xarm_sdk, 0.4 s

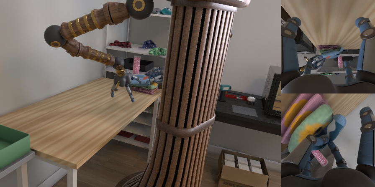R 532 -464 900, 79 40 -47, 42 21 88, 1, tips 0 -10 177, 120 0 176, 0 11 176, -120 0 174. L 436 -83 899, 24 -60 -77, 47 76 -44, 195, tips 0 110 179, 110 0 179, 0 -110 179, -110 0 179. Base. Camera -718 1112 1427, 62 -72 -32, -74 -67 9
right.set_servo_cartesian([532.1, -463.9, 900.0, 117.8, -0.1, 116.8])
right.set_gripper_position(4)
right.move_thumb(0.0, -9.6, 176.7)
right.move_index(120.3, 0.0, 175.6)
right.move_middle(-0.1, 10.9, 176.4)
right.move_ring(-120.1, -0.1, 174.5)
left.set_servo_cartesian([435.8, -83.3, 898.7, -150.0, 27.7, 163.3])
left.set_gripper_position(850)
left.move_thumb(0.0, 109.7, 178.7)
left.move_index(109.9, 0.2, 178.8)
left.move_middle(0.0, -110.1, 179.1)
left.move_ring(-109.9, 0.0, 178.8)
base.move(0.0, 0.0, 0.0)

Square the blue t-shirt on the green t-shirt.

right.set_servo_cartesian([526.0, -466.4, 900.6, 117.8, -0.1, 116.8])
right.set_gripper_position(0)
right.move_thumb(0.0, 9.0, 163.7)
right.move_index(117.7, 0.0, 176.7)
right.move_middle(-0.1, -17.1, 156.4)
right.move_ring(-115.1, -0.1, 177.5)
left.set_servo_cartesian([435.8, -83.4, 898.7, -150.0, 27.7, 163.3])
left.move_thumb(0.0, 110.5, 178.9)
left.move_index(109.6, 0.2, 178.8)
left.move_ring(-109.8, 0.0, 178.8)
base.move(0.1, 0.1, 0.0)
